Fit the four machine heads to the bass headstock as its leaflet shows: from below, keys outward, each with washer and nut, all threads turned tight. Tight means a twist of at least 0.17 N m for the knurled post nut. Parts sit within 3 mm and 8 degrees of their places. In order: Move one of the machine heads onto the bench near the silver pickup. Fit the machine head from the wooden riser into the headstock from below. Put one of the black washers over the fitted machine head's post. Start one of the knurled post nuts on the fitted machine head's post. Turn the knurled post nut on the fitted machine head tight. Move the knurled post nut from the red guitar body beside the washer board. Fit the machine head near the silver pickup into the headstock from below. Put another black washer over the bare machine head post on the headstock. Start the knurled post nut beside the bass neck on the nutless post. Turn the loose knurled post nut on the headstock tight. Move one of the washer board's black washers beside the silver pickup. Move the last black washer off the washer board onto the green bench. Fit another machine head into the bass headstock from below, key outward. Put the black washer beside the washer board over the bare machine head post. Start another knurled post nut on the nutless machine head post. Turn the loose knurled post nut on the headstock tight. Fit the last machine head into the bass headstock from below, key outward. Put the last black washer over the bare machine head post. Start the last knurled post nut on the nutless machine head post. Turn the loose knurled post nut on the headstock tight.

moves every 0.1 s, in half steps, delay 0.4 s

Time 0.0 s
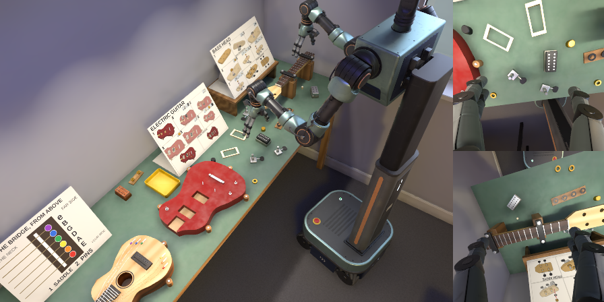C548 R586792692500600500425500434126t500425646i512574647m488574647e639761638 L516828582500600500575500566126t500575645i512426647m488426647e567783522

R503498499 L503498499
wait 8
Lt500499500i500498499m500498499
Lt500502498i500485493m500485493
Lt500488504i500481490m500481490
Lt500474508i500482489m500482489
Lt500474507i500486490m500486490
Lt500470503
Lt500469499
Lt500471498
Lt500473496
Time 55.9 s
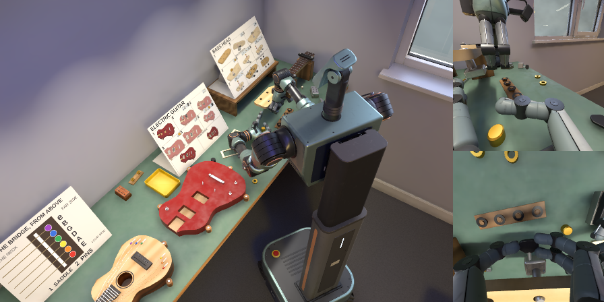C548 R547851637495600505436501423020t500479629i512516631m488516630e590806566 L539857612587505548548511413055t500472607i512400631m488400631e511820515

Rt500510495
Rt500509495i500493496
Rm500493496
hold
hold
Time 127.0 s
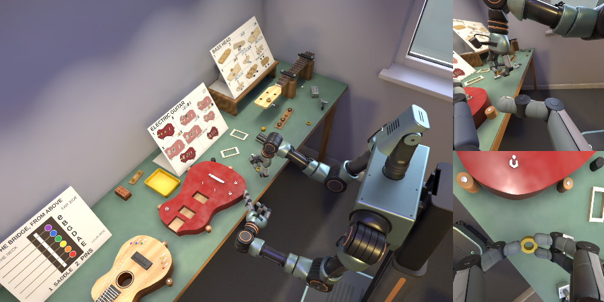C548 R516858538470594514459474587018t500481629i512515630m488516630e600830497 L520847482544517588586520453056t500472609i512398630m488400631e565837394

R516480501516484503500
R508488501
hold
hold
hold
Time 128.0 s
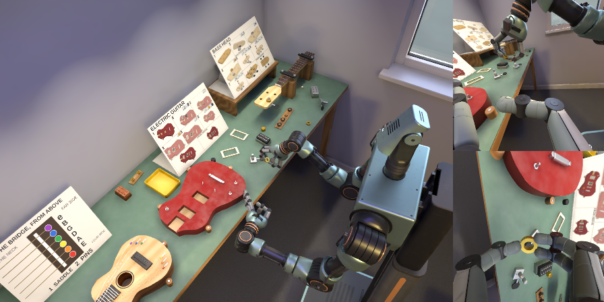C548 R525846542450582527433443548018t500481629i512515630m488516630e615837492 L520847482544518588586520453056t500472609i512398630m488400631e565837394

B516454481
B518447479
B520442477
B520437475
B521434473
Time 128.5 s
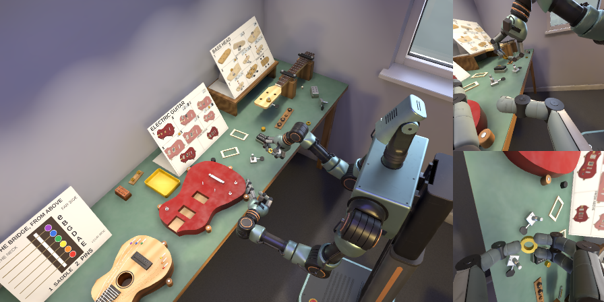C548 R531846559451582529435443551018t500481629i512515630m488516630e619837504 L524847500548517586584520449056t500472609i512398630m488400631e566837408

B522434473
B522435473
B521437474
R501498496 B520440476
B518444477
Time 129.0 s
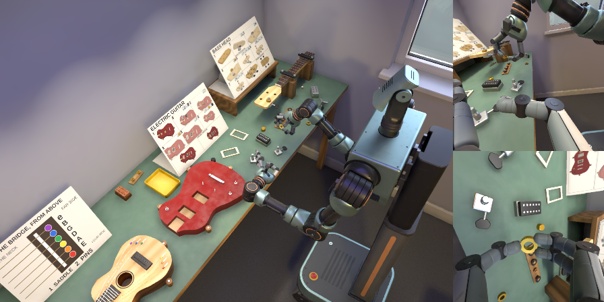C548 R550846601454582533440443556018t500481629i512515630m488516630e631837537 L537847543555517581579520442056t500472609i512398630m488400631e570837446

B517450479
B514460483
R499496496502500501500 B511468487
B508476491
R499494491 B505486494
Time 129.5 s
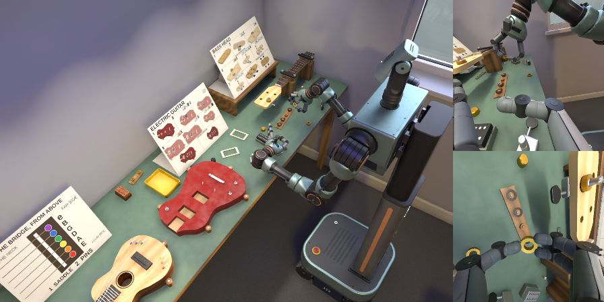C548 R572846641457582537445444562018t500481629i512515630m488516630e648837571 L554847584563518576573520435056t500472609i512398630m488400631e578837485

hold
hold
hold
hold
hold
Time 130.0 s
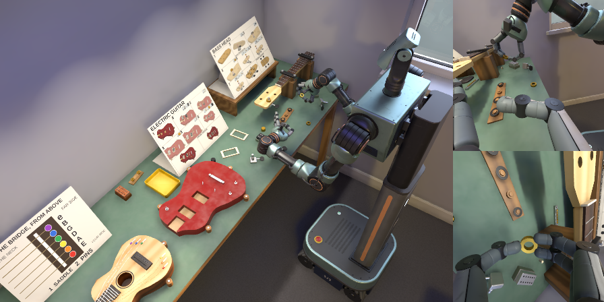C548 R582846658458582539448443564018t500481629i512515630m488516630e657837586 L563847601565518573571520432056t500472609i512398630m488400631e583837504

hold
R503500499 L503500499
R501504496e499506502 L501504496e497506501
R501506496e497508501 L501506496e497508501
hold
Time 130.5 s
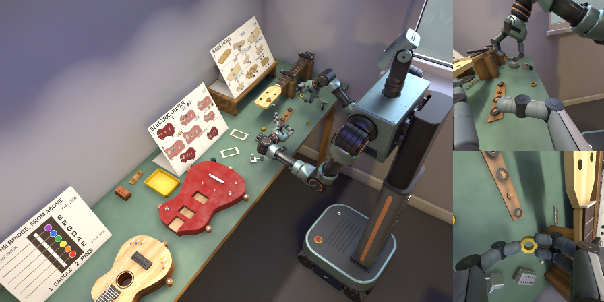C548 R582846657458582539448443563018t500481629i512515630m488516630e656837586 L562847601565518574571520432056t500472609i512398630m488400631e583837504

hold
hold
R494510506497496495500
R483524513495490488500
R474536521494482479500 L500500500
R470546528492478472500
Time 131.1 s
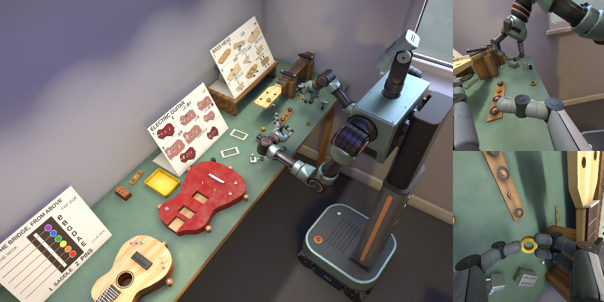C548 R582847657458582539448443563018t500481629i512515630m488516630e657838586 L562848600565518574571520432056t500472609i512398630m488400631e583838504

R473548531489476469500
R479544533486476470500
R488536532485476470500
R495530530484478472500
R500524525483478474500
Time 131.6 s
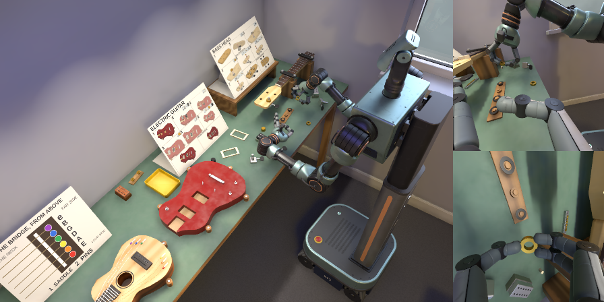C548 R577855661466589531433454559018t500481629i512515630m488516630e651835594 L562848601565518574571520432056t500472609i512398630m488400631e583838504

R505518523483480475500
R508510520485484481500
R508506513487488487500
R508512507490492491500
R507518504494494492500
